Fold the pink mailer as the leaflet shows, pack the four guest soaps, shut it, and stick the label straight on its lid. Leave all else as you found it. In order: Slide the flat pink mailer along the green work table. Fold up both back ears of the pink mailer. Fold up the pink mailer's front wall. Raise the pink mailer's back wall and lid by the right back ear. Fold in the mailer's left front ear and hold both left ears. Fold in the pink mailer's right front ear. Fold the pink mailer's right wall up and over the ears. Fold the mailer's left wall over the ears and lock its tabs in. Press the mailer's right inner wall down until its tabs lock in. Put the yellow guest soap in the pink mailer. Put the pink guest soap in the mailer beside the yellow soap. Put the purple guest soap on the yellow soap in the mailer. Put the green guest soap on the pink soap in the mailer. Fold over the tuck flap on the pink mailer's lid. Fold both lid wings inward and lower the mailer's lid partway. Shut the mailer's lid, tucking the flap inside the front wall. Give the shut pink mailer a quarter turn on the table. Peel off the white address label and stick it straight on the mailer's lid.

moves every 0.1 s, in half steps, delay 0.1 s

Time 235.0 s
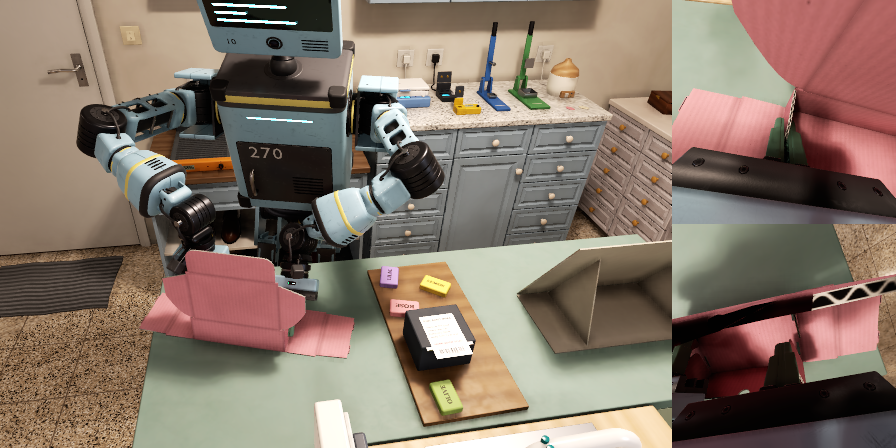C535 R431698461506599491401507514000e372621510 L478712443491574433401500513002e547630488

R396504508507500508500
R399512509507500508500
R403524510508500504500e453510530
R405534509e454514532
R408540510504500501500
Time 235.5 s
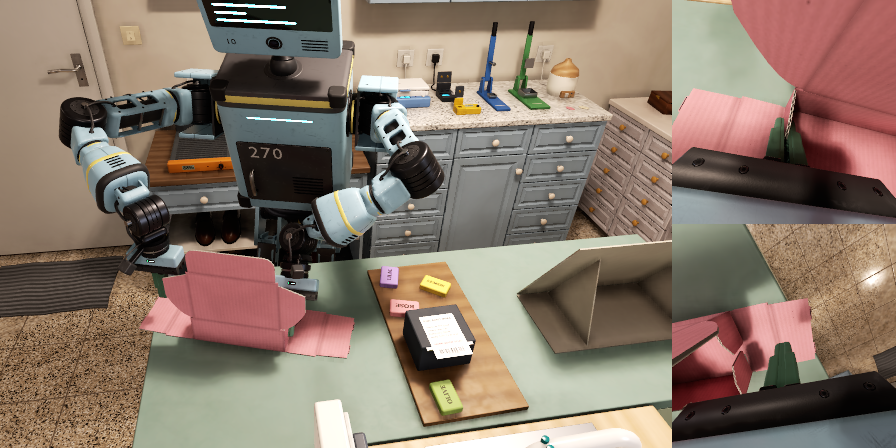C535 R403701463500600498401501514000e358620519 L478713443491574433401500513002e547630487

R416538509504500501500
R447526507
R484508502
hold
hold
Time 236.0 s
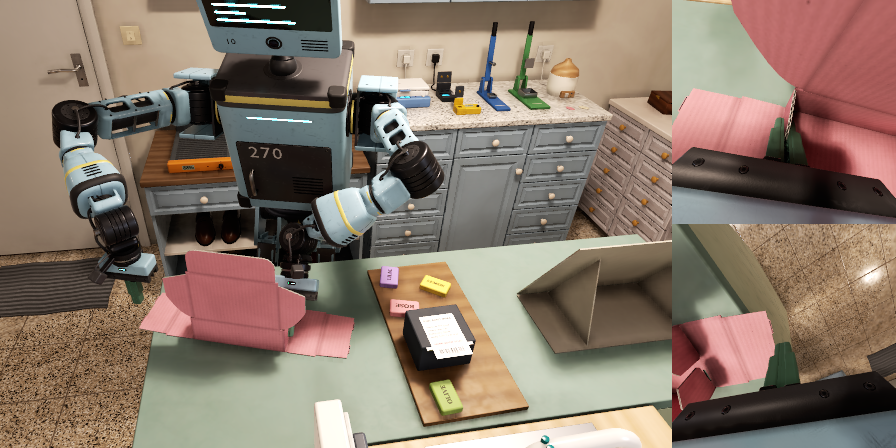C535 R389707465500600500401500514000e350625525 L478713443491574433401500513002e547630488

hold
R502528506500502500500
R507552512500504500500
R506552511e505518492
R505534502
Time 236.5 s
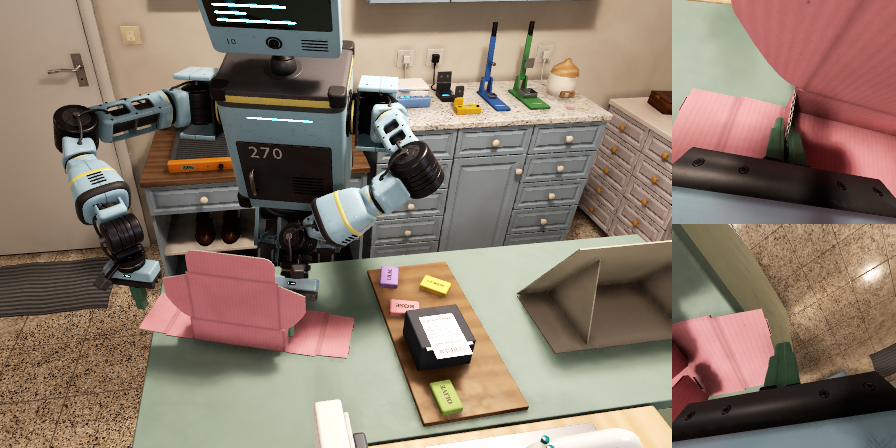C535 R389713467500600500401500516000e350627525 L478713443492574433401500513002e547630488

R508514497
R511502496
R514498497
R514498497501500497500
R514492497498500488500
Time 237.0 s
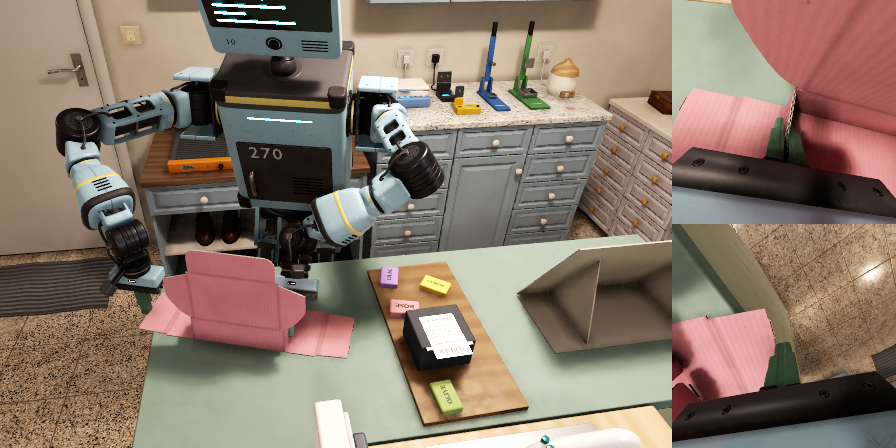C535 R391717467500600500401500516000e351629523 L478713443492574433401500513002e547630487

R514486497495500476500
R516478498496500472500
R518470498496500472500
R526462497498498482500
R528462496
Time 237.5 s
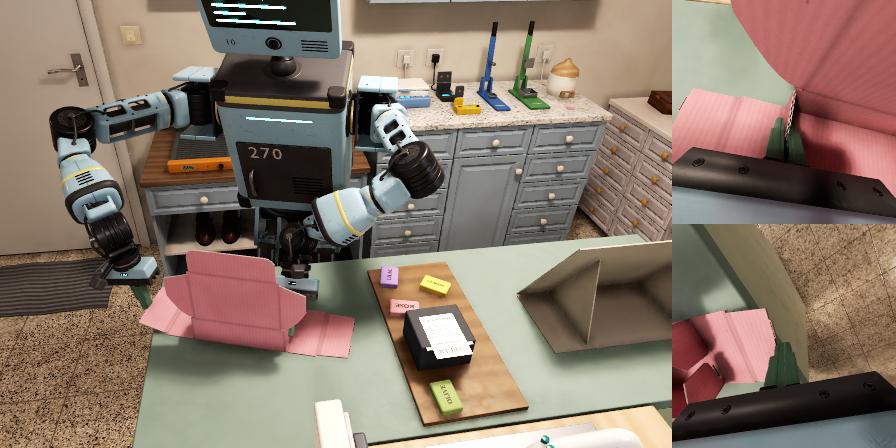C535 R393711467519598497403519516000e346630529 L478713443492574433401500513002e547630487

R508486497501500504500
R482516502502500512500e506494493
R476538505502500510500e506504493
R485544501502500506500
R502532499500500500500
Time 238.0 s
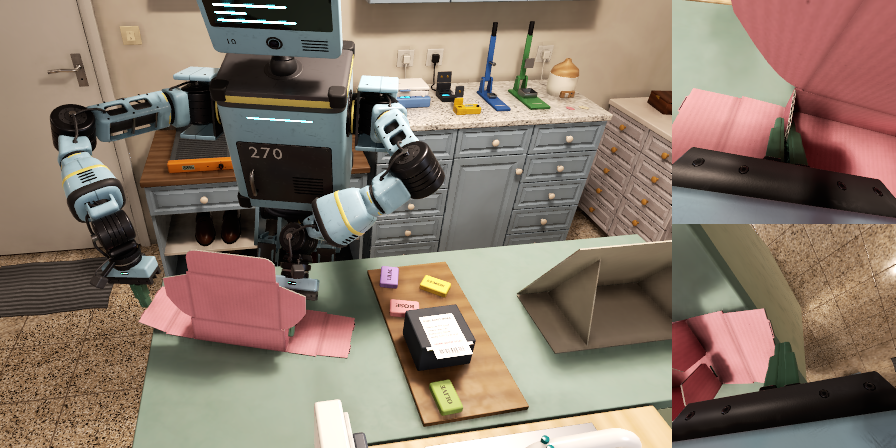C535 R392713467513599498402513516000e346628528 L478713443492573433401500513002e547630488

R516510496499500492500
R521486494498500488500
R530472495497498486500
R542468493494500483500
R549472493491500482500
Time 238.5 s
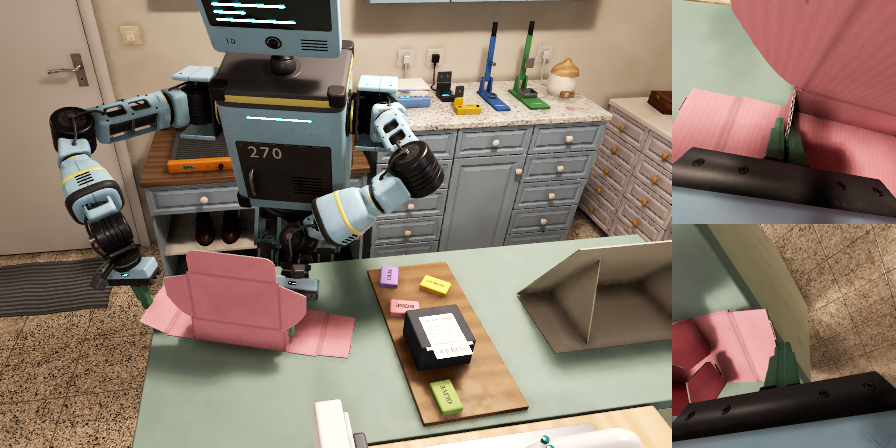C535 R394711466520598496403520516000e346630529 L479713443492573433401500512002e547630488

R537486495493500488500
R525502497
hold
hold
hold
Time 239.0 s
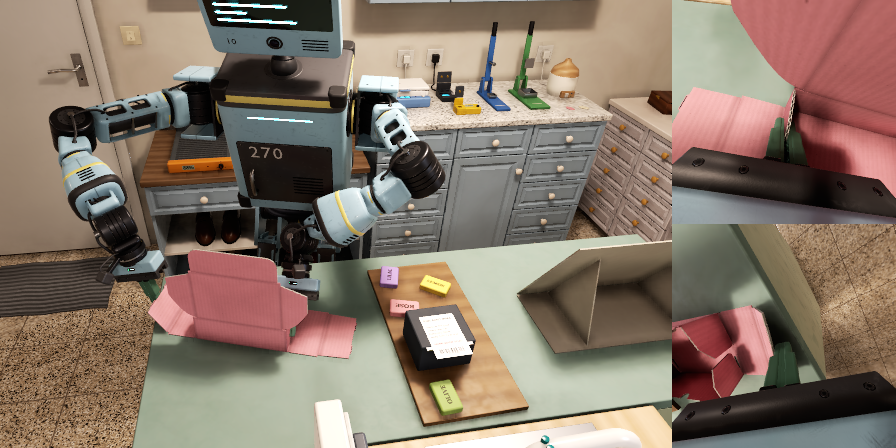C535 R400708466526596492405527515000e345630530 L479713443492573433401500512002e547630488

R507484495487504494516
R514468491475508490535
R521460488472508493500e480478527
R531460486472510500532
R539464484472510504500
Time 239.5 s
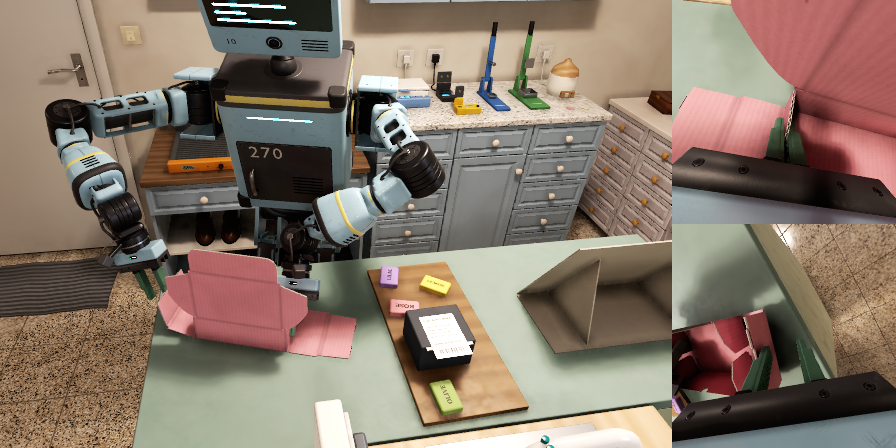C535 R403701464529592474407534515042e341628535 L479713443492573433401500512002e547630488

R544472482470510505521
R551484481472510504500
R556496484474510505506
R564508483474510505500
R568514482476510505488e543524450
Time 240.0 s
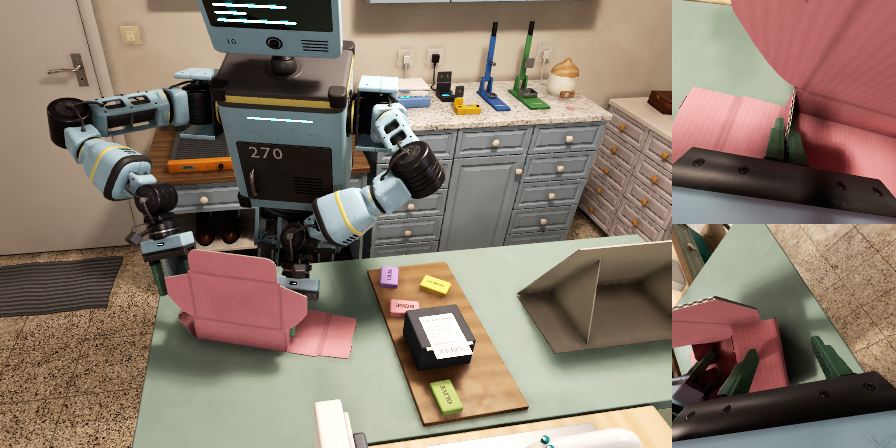C535 R417696460522582448407534515074e344625531 L479713443492573433401500512002e547630488

R562518484483506506500e550520450
R553520489491504510482
R538524494497502514500
R523530498502500516494
R508530497505500519500
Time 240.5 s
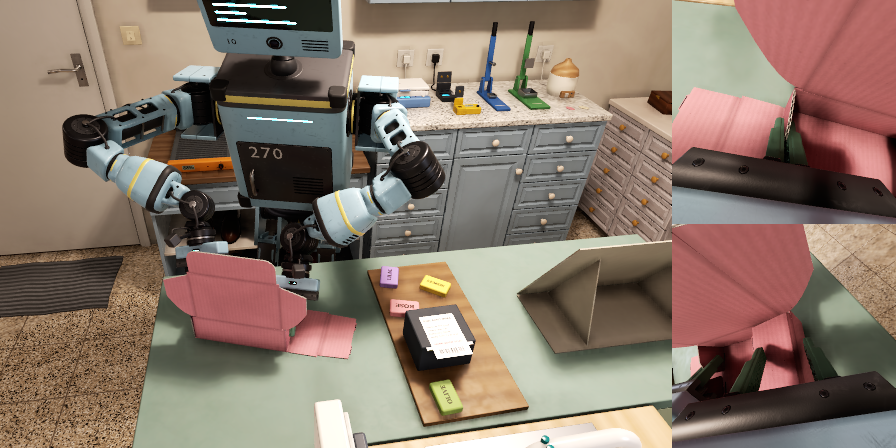C535 R432700458512577437405528515048e357631519 L479712443492573432401500512002e547630488

R497532499506500523489
R490534497505500524500
R494534496502498523490e533500479
R486528492497500522488
R487520488494500517484
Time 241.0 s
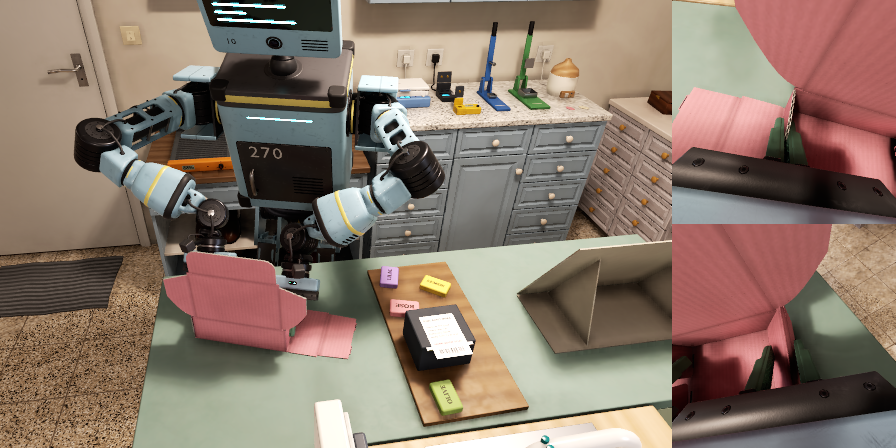C535 R430706458494579438402506516026e366630512 L479712443492573432401500512002e547630488

R485512488493500509500
R486506490493498505491
R483506489496500501492
R486504490499502503493
R486504492499502503493
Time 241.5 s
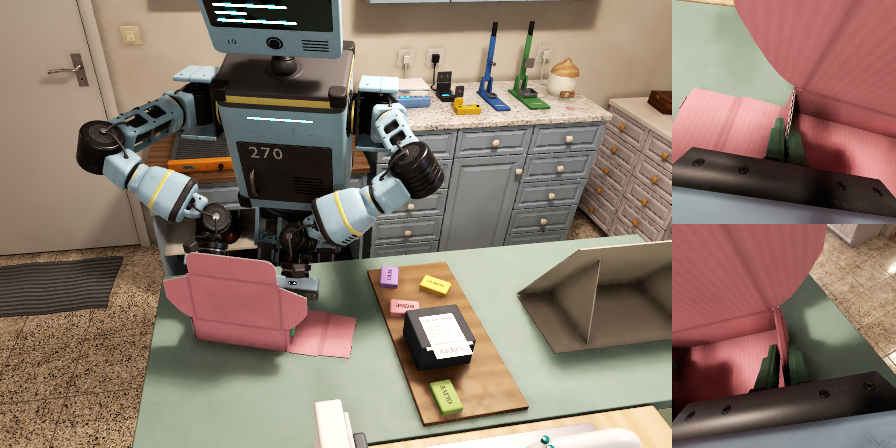C535 R429707457491574434401501515013e368631511 L479712443493573432401501511002e547630487

R488506491499500503494
R489516493
R489524493
R492534495
R492540495503502503500
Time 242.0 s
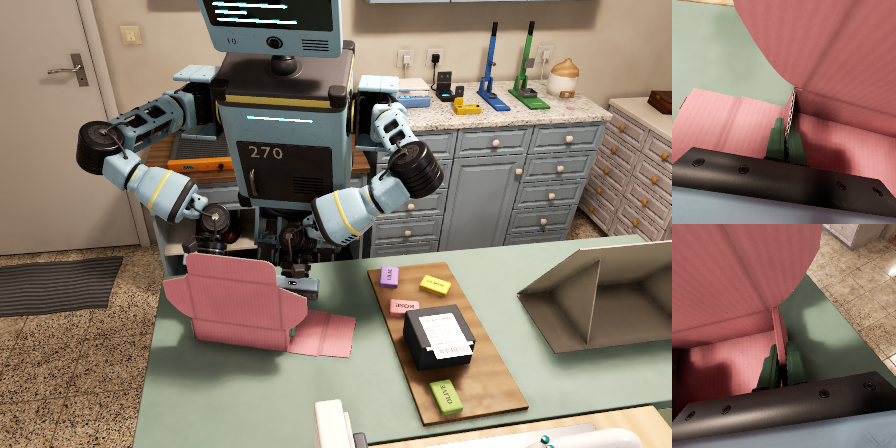C535 R428707456491573433401501515009e367632512 L479712443493573432401501511002e546630487

R492542495
hold
hold
hold
hold
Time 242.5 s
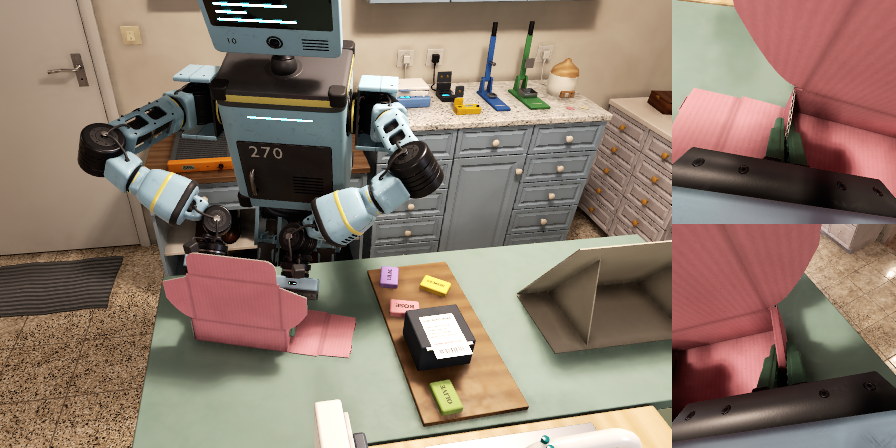C535 R428708456489572432401501516009e368633512 L479712443493573432401501511002e546630487

hold
hold
R492532496507500508500e516502492
R491530499510500516500
R491528499509502520500
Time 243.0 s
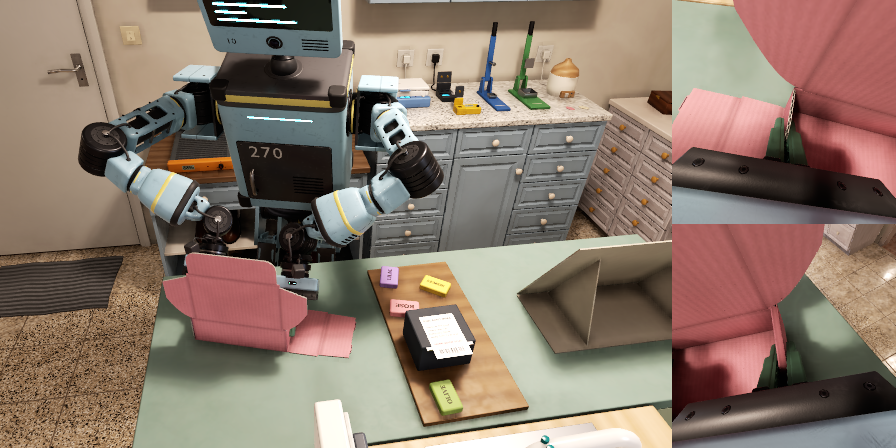C535 R428708456488572432401498515009e369632511 L479712443493573432401501511002e547630487

R492526501510502522500
R492524501509502524509
R492522503510504526500
R492526503509504520509
R494530502508504510509
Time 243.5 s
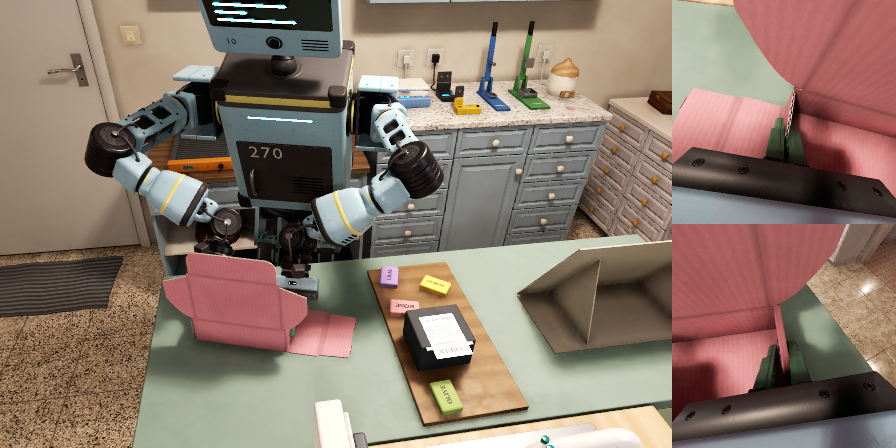C535 R427709456477572434403483515015e375631508 L479712443493573432401501511002e547630487

hold
R496526501506502504509
hold
R498518501503500503509
hold
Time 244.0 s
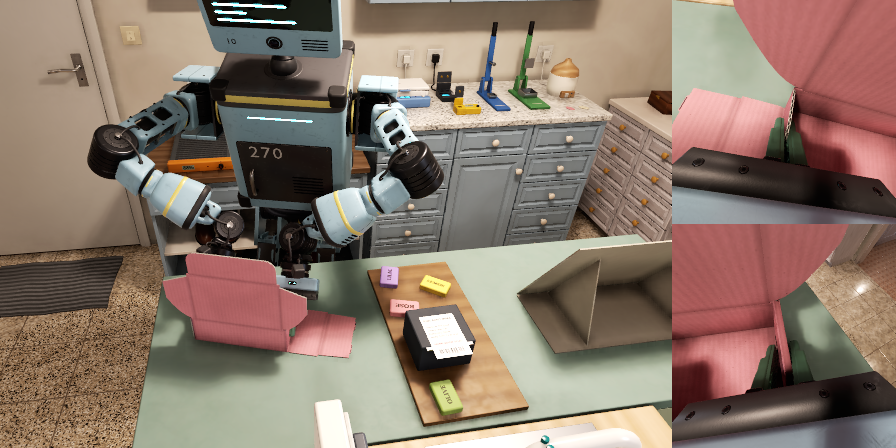C535 R427711457475572435403481516019e376632507 L479712443493573432401501511002e547630487

R497518499
R497524499
R498532501
R496534501
Re511512494
R497530499
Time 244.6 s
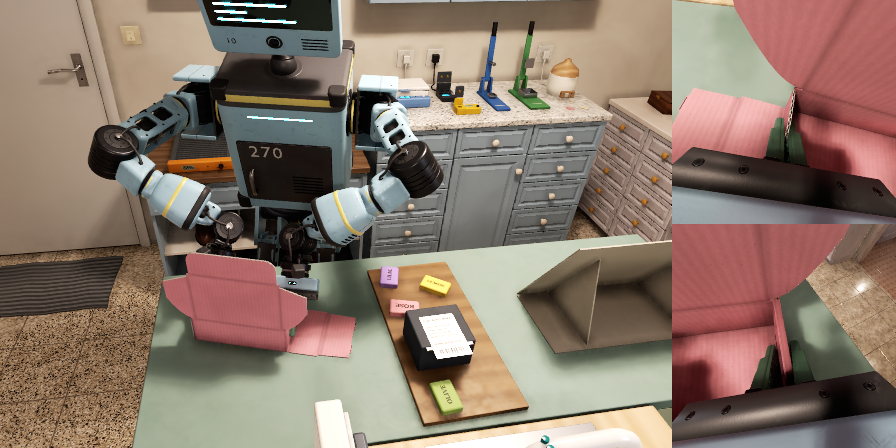C535 R427711457475573436403481515020e376632508 L479712443493573432401501511002e547630488

hold
hold
R497530497
R497532497
R497534497
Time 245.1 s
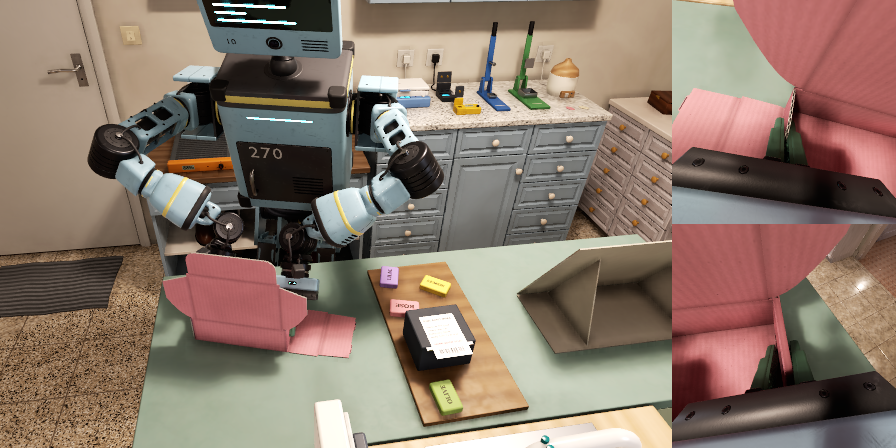C535 R427712457475574437403481515019e377632507 L479712443493573432401501511002e547630487

hold
R497532497
hold
R497532497497500503510 L496516501496504501516
R497532497495500504504
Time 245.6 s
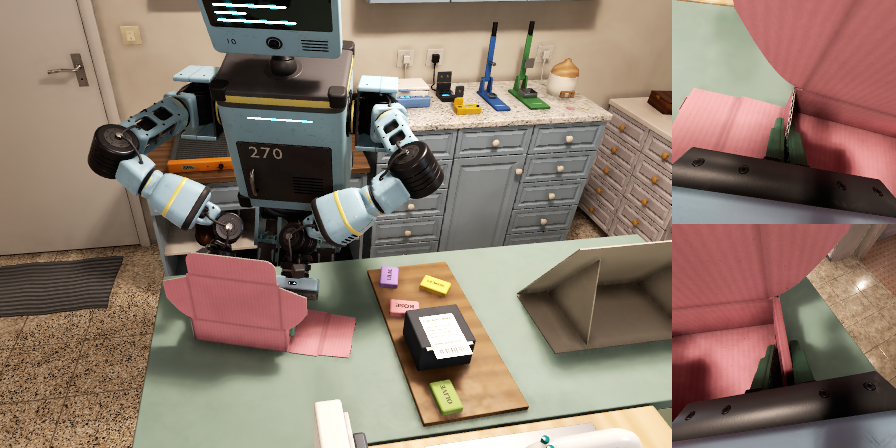C535 R427712457476574438403481515020e377632507 L479712443493573432401501511005e547630487

hold
hold
hold
hold
L503508501
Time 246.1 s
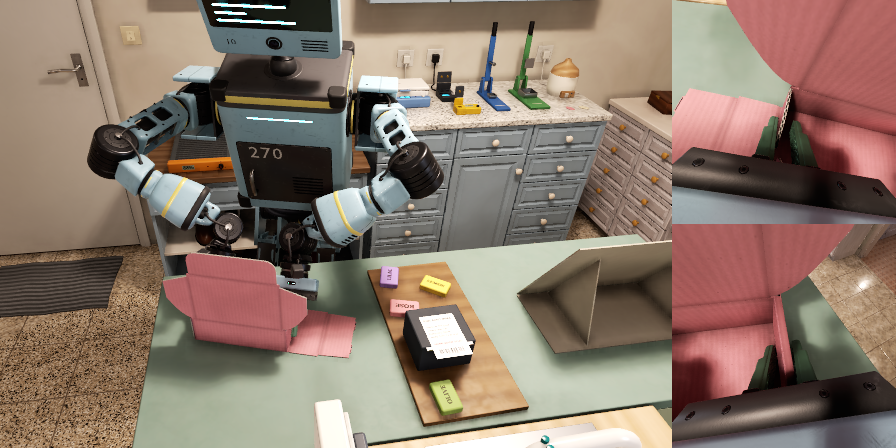C535 R427712457477575438403481514024e376632507 L478713443491573432401500513018e547630487

R497524497 L505474509500500500500e508476504
R499520496 L509436518506500500493e518446508
L516420515520500497500e529428515
L530440517536500493495e535432519
R497522497495504504497 L546466509545500494500e539452520
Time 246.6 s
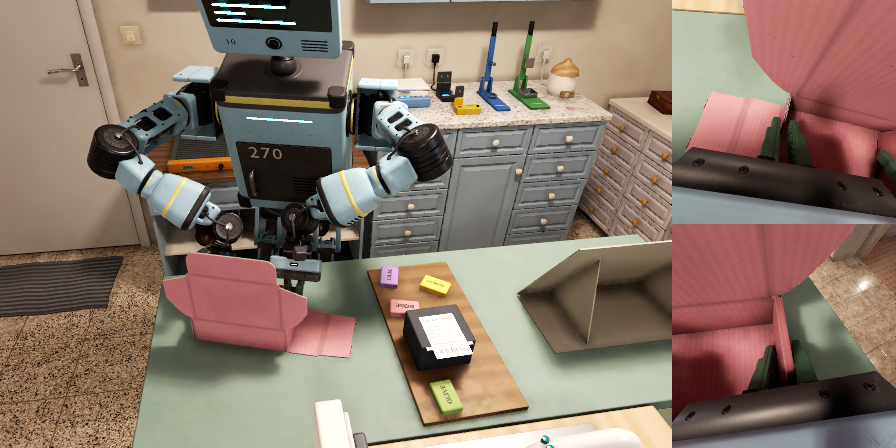C535 R428712457477574437403481514024e377632507 L481700447493580441401501512006e551620489

R497522497495504504509 L561494503547500495497e540476517
L570508498547500495500e539496513
L571514497547500494500e538514510
L580526496538502494500e537526508
L586538492531502497500e540528511
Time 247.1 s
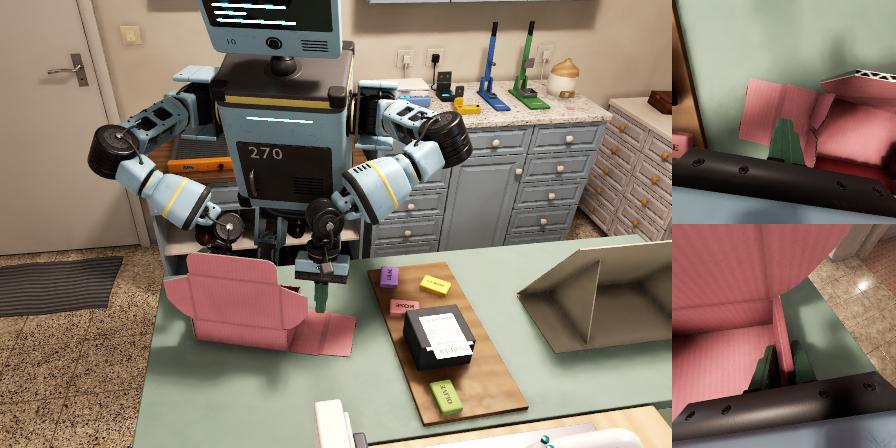C535 R428712457476574437403481514023e377632507 L499698448498598480401500512000e562615493

L590544488526500497500
L584544491524500495500
L551528494516500496500
L516512496
hold
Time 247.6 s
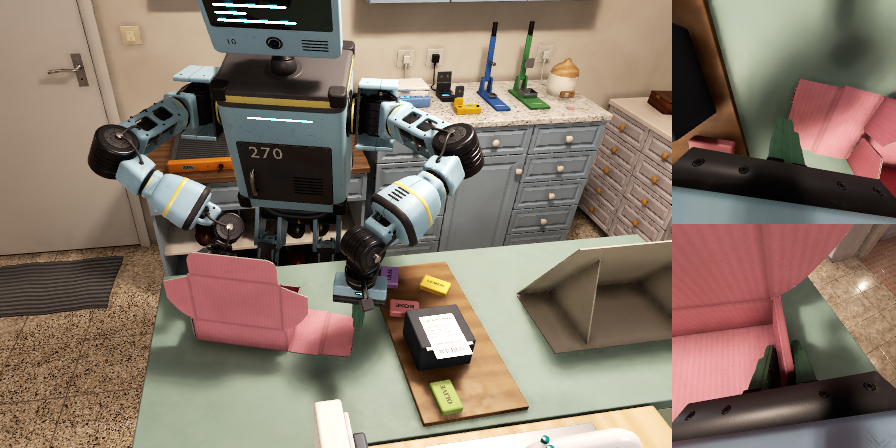C535 R428712457476574437403481514023e377632507 L518707447500600500401500513000e570623496

L499504498500500500500
hold
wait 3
L501504496
hold
L501504496
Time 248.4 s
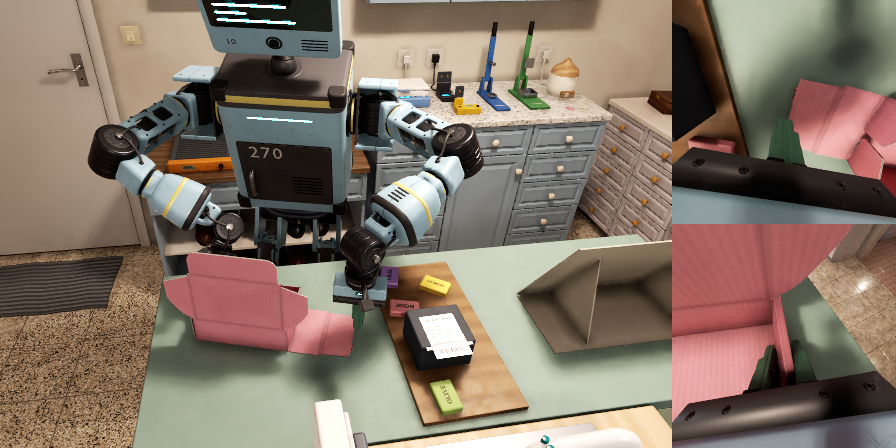C535 R428712457476574437403481514023e377632507 L518707447500600500401500513000e570623496

hold
hold
L504530494500502500500
L510554492500504500500
L508554493
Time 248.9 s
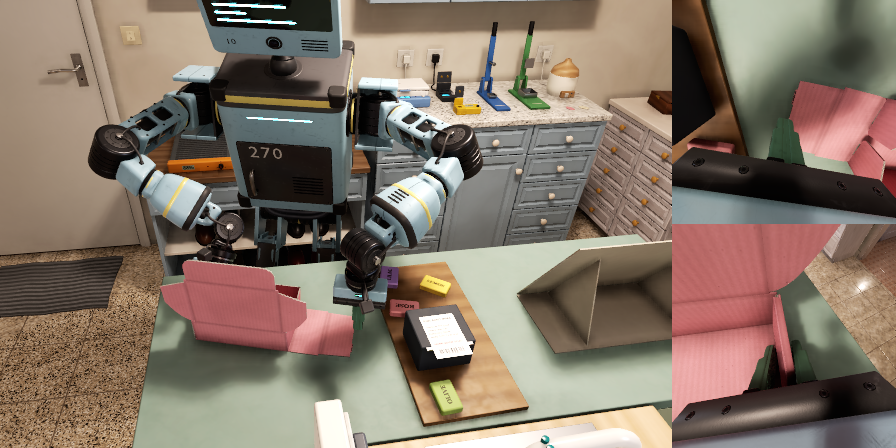C535 R428712457476574437403481514023e377632507 L518709446500600499401500513000e569624495

L501536496
L493516498
L489504500
L487504500
L485502501501500502500e492496496
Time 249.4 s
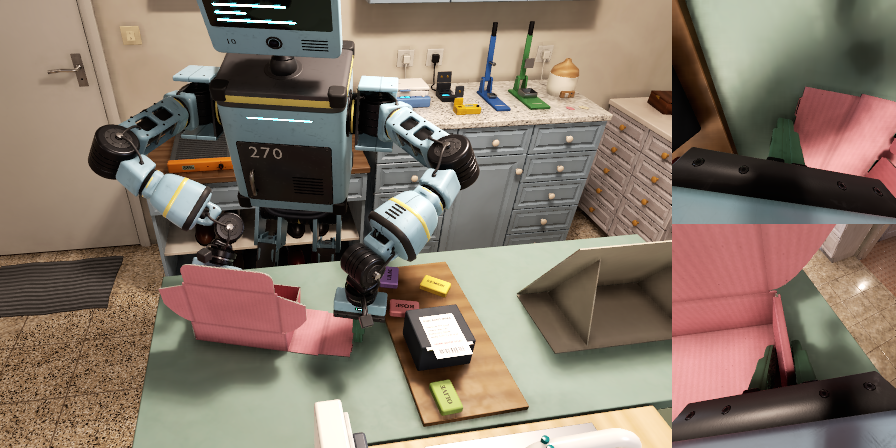C535 R428712457476574437403481514023e377632507 L518717446500600499401500514000e568629494

L487496498502500512500e508498504
L487488498505500524500e528506513
L485476499505500530500e536508517
L481470501504500528500e532504518
L475462503502500518500
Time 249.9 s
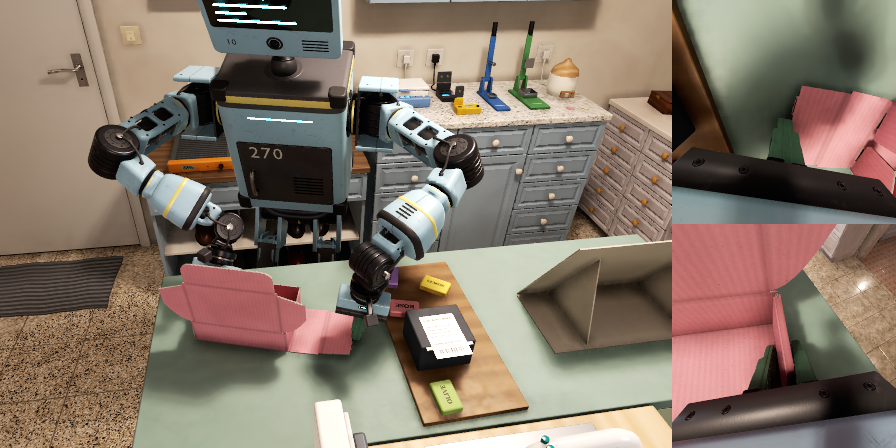C535 R428712457476574437403481514023e377632507 L517714446487599501402487514000e572629496

L472464504
R495522498497502503500 L494488500501500496500
L518518496500502487500
L524540495500500489500
L514546497
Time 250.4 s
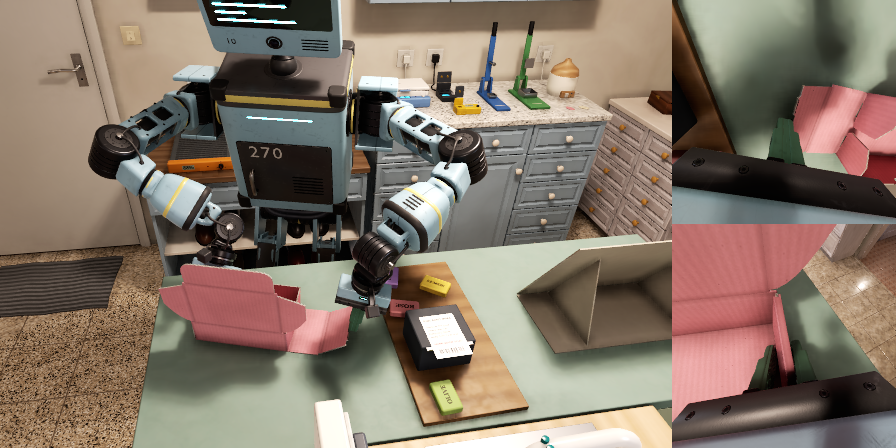C535 R428712457476574438403481514023e377632507 L515709446484599502402484514000e573627497

L499532498501500502500
L487510498500500506500
L477488500502500510500e500494500
L469472503501500515500
L459468504498500518500
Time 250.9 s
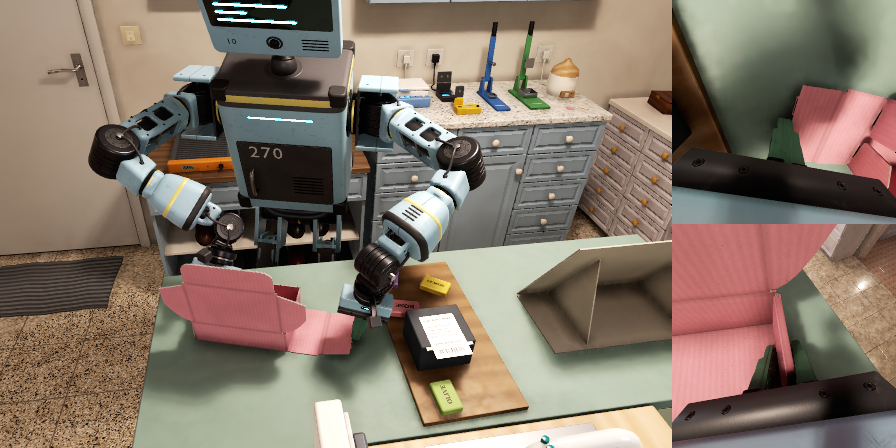C535 R428712457476574438403480515023e377632507 L517715446484599502402484514000e573630497

L451472505497500520500
L457486505497500516500
hold
hold
hold
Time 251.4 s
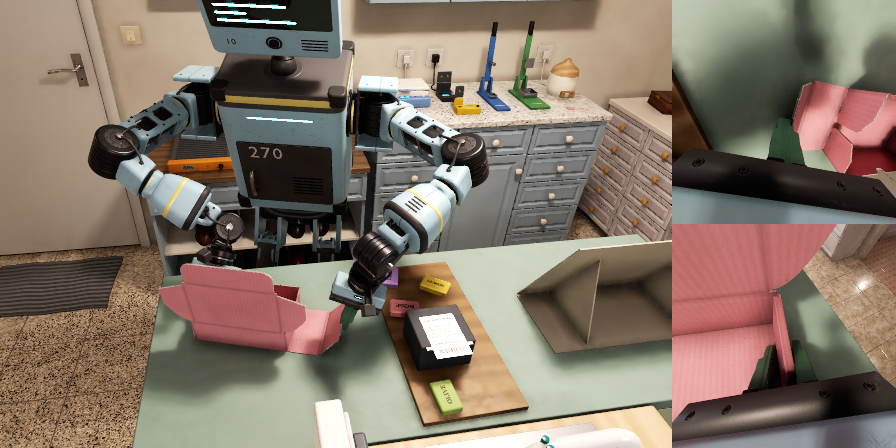C535 R428712457476574438403481515023e377632507 L509709447473596500405473514000e575629498

L492484496491496510516
L483468495481492518535
L475458496475490513500
L467460497473490508535e513468512
L458466496470490507500
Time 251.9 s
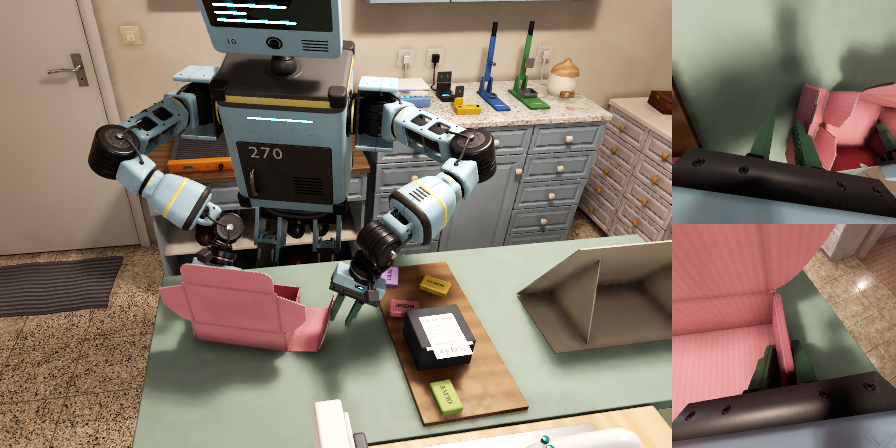C535 R428712457476574438403480515023e377632507 L506703447465593487407467513033e581627502

L452474496472490504522
L447486500474490503500
L442496500474490505506
L435508503476490505500
L429514503477490502488e452526469
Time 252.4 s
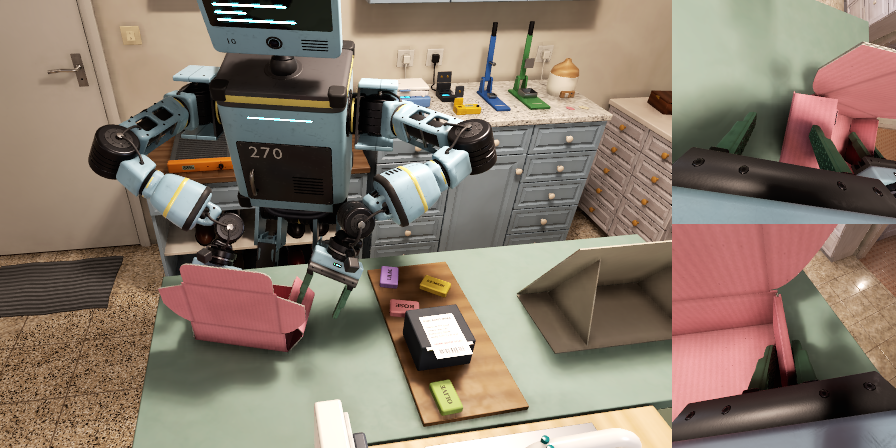C535 R428712457476574438403481515023e377632507 L493696447463584459407466514074e578623500

L434518505482494498500e448524468
L446520505487496494485e447520472
L465526504493498488500e449514476
R497520497 L478528504498500484495e452504479
L490532502499500479500e458502484
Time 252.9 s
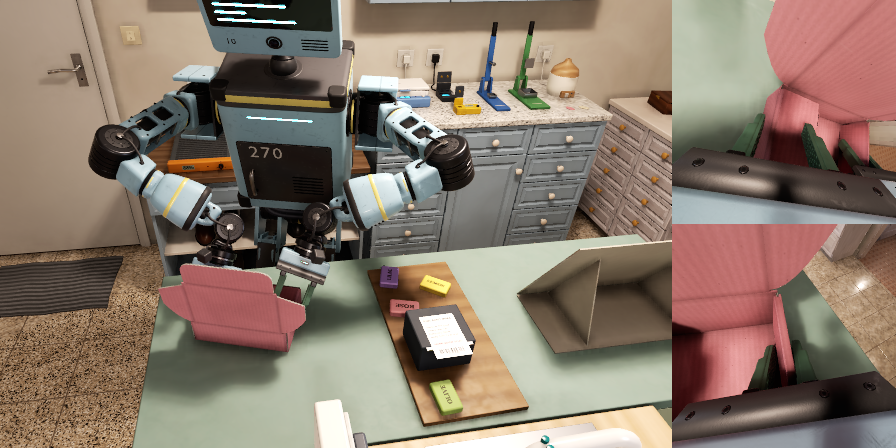C535 R428712457475574438403480515023e377632507 L477700449469577445405471514052e564628493

L499532498498502477489e459502487
L506534493496502478500e464502490
L506538493495500481490
L510538488493500481490
L507526485490502484483
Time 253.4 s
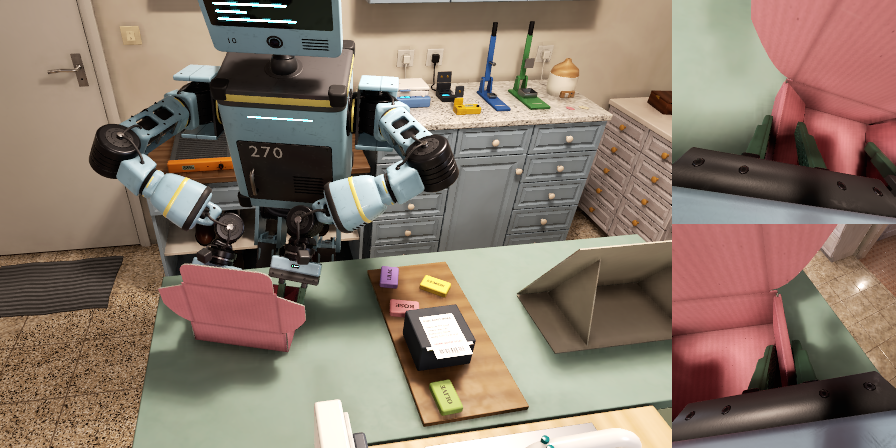C535 R428712457476574438403481515023e377632507 L478705449485579440401492514030e554628489

L511510483488500491500
L507506489491500499492
L508504486496498499492
L508504486498498501493
L508504486498498501494
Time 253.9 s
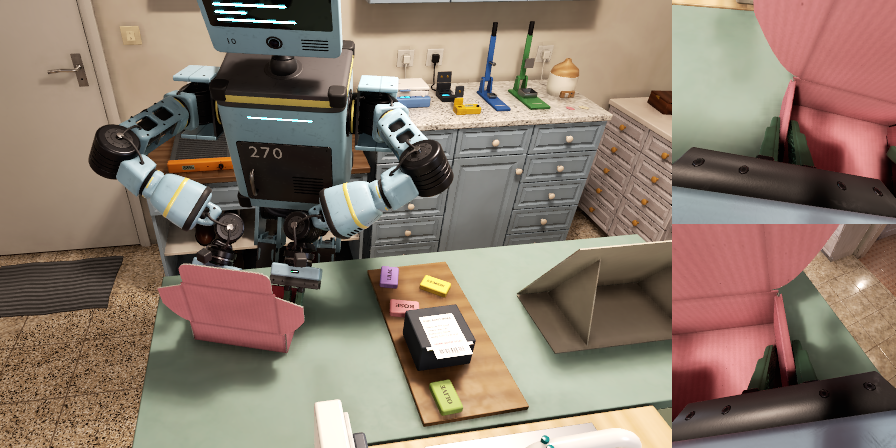C535 R428712457475574438403481515024e377632507 L479708448490575434401500515012e552629489

L507506489
L507514489
L507524489
L507532489499496498505e488514496
L505540490
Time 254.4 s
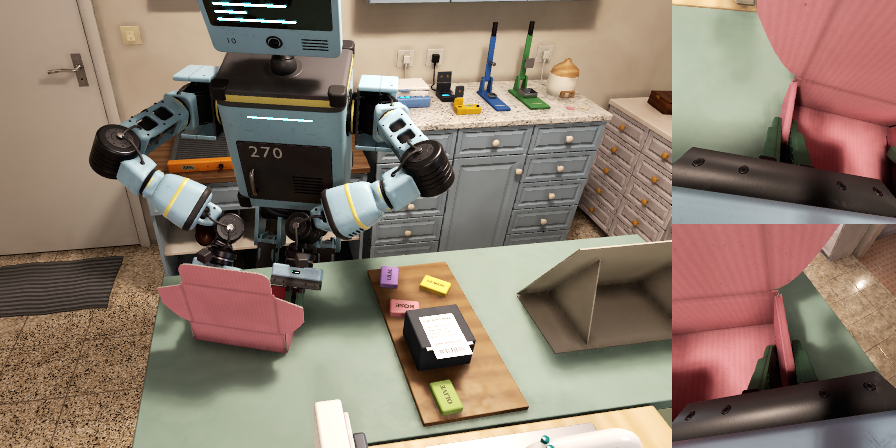C535 R428712457475574438403481516024e378632507 L480708447489574434401499516009e553630489

L505542490
L505536492
hold
hold
hold
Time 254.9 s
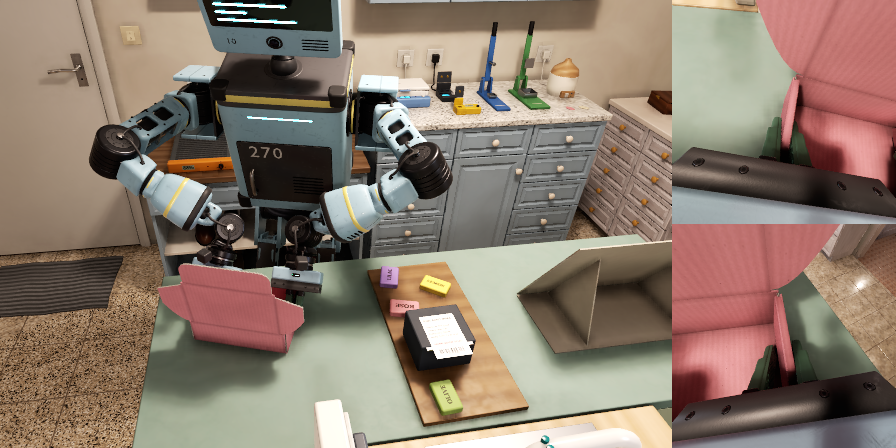C535 R428712457475574438403481516024e377632507 L480710447489573432401500516009e552631488

hold
L506526493503498490509
L507526495503498484500
L507518495499496481500
L507514495498496477509
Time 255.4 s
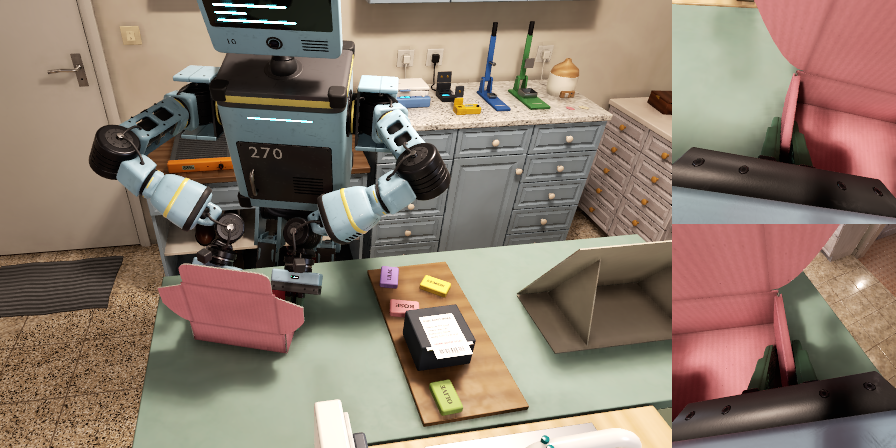C535 R428712457475574438403480516024e377632507 L480711447492574433401504516010e550631488

L507516495497496475500
L506516498498496477509
L506520498498496482509
L504524499500496489509
hold
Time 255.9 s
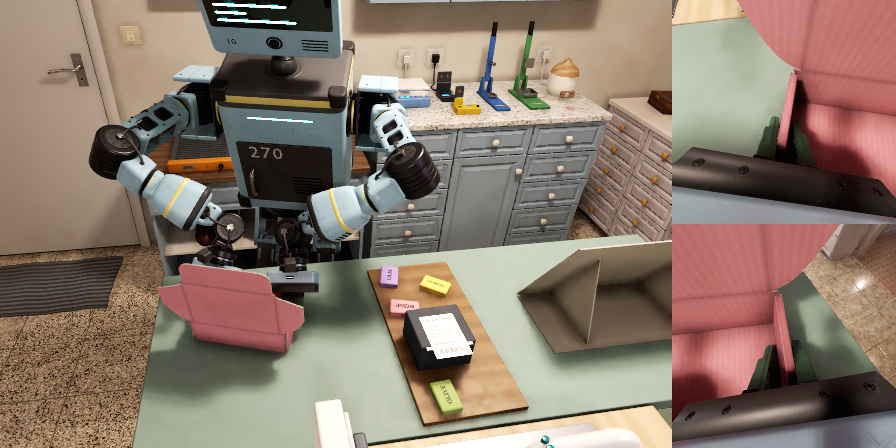C535 R428712457475574438403481516024e377632507 L481711447502573431403518516017e544630487

L503524497501496496509
hold
L503522497
L503522497
L503528497
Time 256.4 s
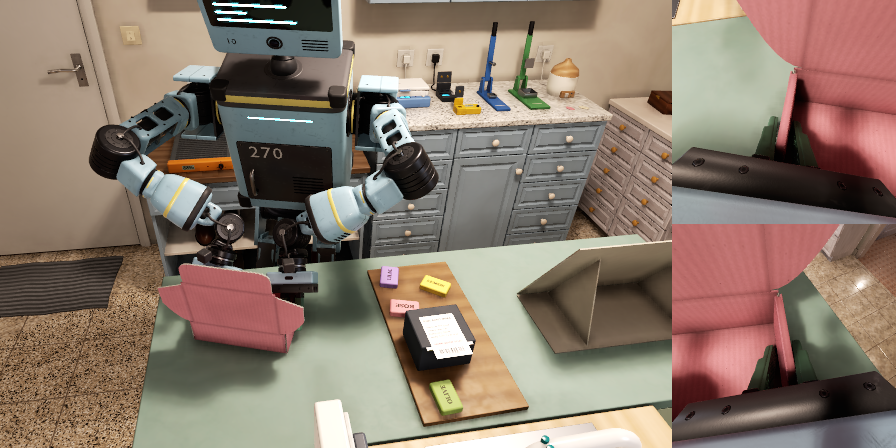C535 R428712457475574438403481516024e377632507 L481712447504573432403519515018e544630487

L503534497e482516498
L503534497
L503534497497498497509
hold
hold
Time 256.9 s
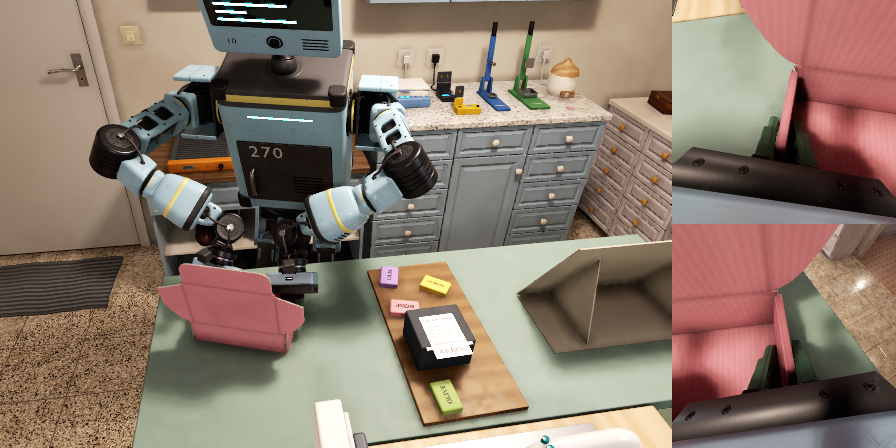C535 R428712457475574438403481516024e377632507 L481712447504574433403519516019e543630487

hold
hold
hold
hold
hold
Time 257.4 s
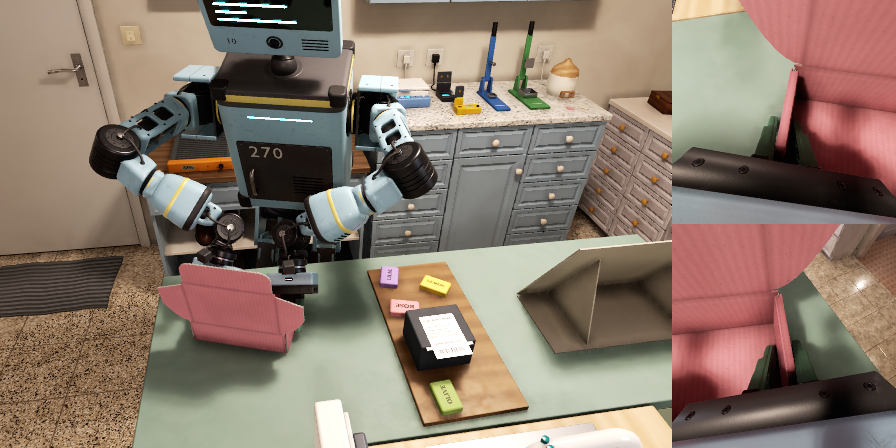C535 R428712457475574438403481516024e377632507 L481713447504574433403519516019e543630487

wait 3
L502532495
L502534495
hold
hold
L502534495494498496510
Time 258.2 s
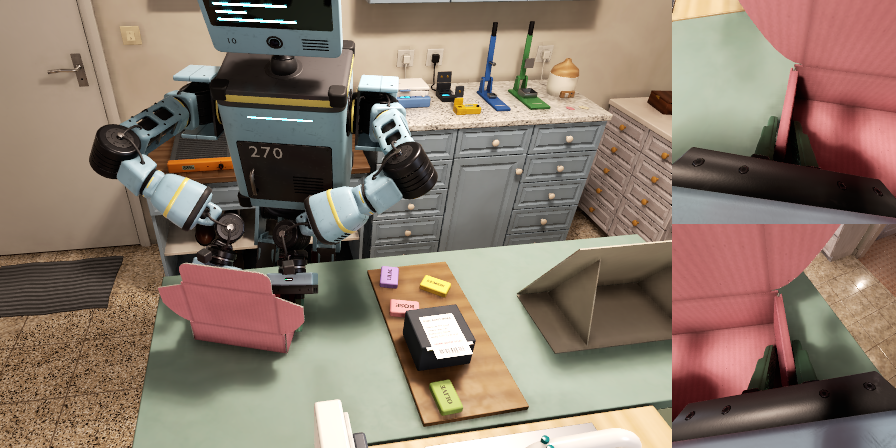C535 R428712457475574438403481516024e377632507 L481713447504574433403519516019e543630487

L502534495494498496504
hold
hold
R499498496496500495496 L501528496
R500456494496500478500 L498524494
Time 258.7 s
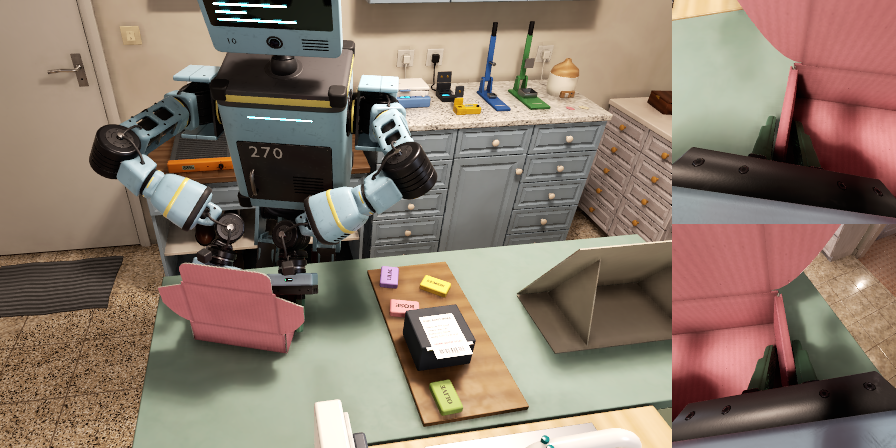C535 R428712457475574438403481516024e377632507 L481713447504575434403520516023e543630487

R500416494501498468500e434450535 L497498492494496507496
R489402504514500469503e432434542 L497458492496496523500
R476416522529498468506e423442556 L504418494501494527500
R461440540537494463500 L515408505516492522504
R448452549542492459504 L536430517520486514511
